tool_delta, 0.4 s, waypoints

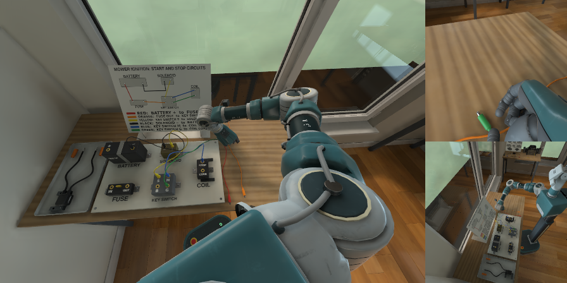R 93 617 422, 18 88 44, 74 18 -65, 9, tips 17 30 107, 18 64 108, 6 44 74, -10 40 66, -22 39 60. Base. Head -29 57. Camera 645, 0 84 54, 100 0 0

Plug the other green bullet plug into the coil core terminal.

R502503527499501504499t499500500i500501500m500500500r500500500l500500500 B500500500 E501500
